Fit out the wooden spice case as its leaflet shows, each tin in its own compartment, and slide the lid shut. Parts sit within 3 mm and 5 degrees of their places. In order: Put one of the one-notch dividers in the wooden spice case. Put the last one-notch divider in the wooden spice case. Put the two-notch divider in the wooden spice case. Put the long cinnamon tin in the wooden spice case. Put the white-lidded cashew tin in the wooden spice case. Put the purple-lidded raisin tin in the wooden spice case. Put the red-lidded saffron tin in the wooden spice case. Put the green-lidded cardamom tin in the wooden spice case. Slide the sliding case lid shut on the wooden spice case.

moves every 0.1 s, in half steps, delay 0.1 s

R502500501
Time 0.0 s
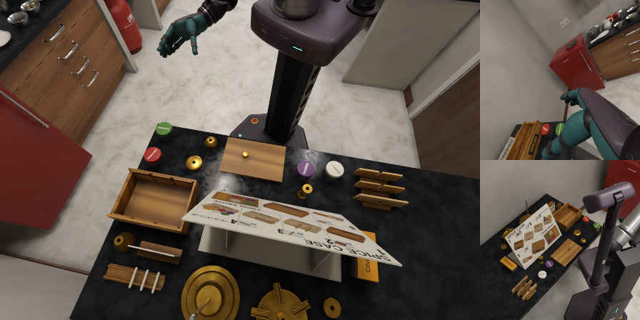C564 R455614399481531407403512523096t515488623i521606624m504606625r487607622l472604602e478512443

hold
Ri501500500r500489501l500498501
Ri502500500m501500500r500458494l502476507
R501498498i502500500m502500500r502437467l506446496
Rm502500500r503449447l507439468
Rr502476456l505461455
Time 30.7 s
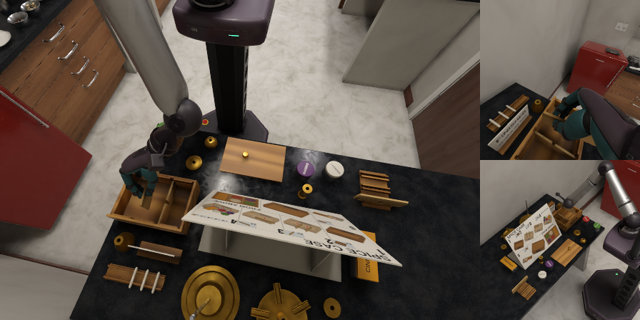C564 R438636290492590457401496510001t515538624i523554625m506554625r490542556l478542551e442525360

R437548499500514500500
R464528499
hold
hold
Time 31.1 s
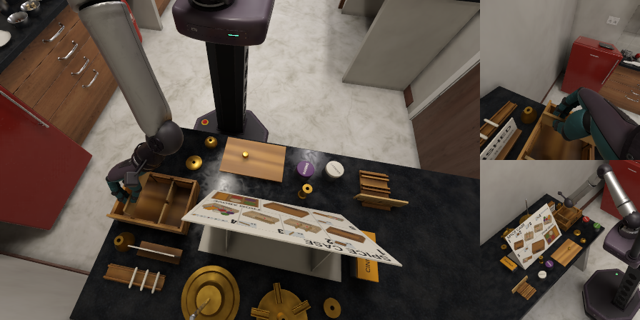C564 R427644290489590458402496517001t515538624i523554625m506554625r490542556l478542551e439531359

hold
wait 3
R504500502
hold
hold
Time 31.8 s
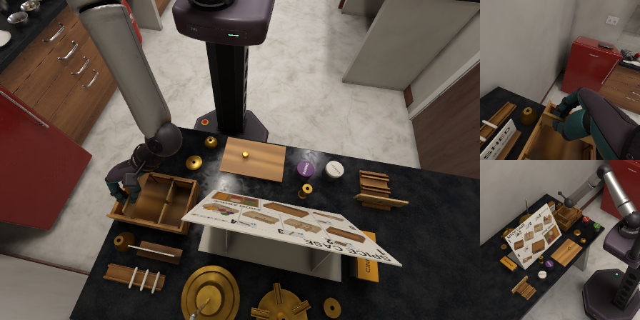C564 R428645290489590458402496517001t515538624i523554625m506554625r490542556l478542551e439531359

hold
R499500497502502501500
R498504495503502504500t499511497r500501499
R498508492504502505500
R498510495
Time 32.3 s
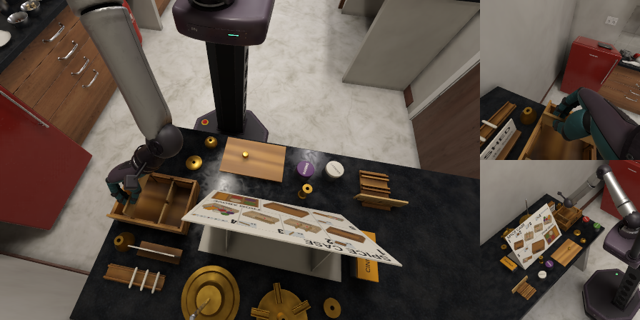C564 R427645289487590459402494518001t515537624i523554625m506554625r490542556l478542551e440533357

R498514499
R499518502
R499520502
R500518500
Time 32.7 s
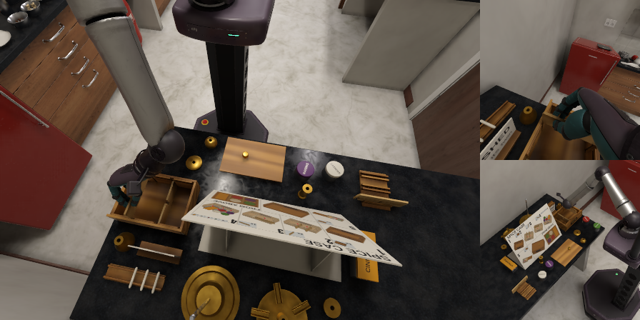C564 R427648288486591460402493518001t515537624i523554625m506554625r490543556l478542551e440535356

hold
R501504503
hold
Rt500512495i500495498
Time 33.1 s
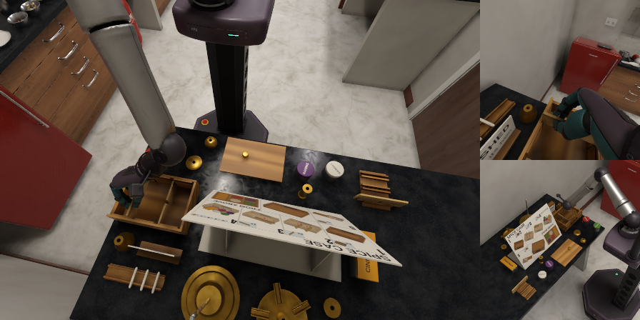C564 R427650288486591460402493518001t515537624i523554625m506554625r490543556l478542551e440537355

R499500502
hold
hold
hold
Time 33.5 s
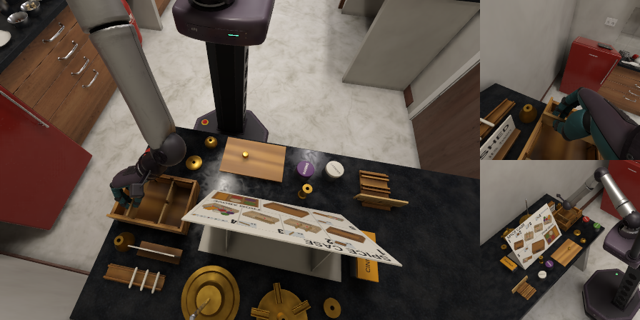C564 R427650288486591460402493518001t515538624i524554625m506554625r490543556l478542551e440537355

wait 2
R497506501498500499500
R497514501
R497526501499502497500
R499532502
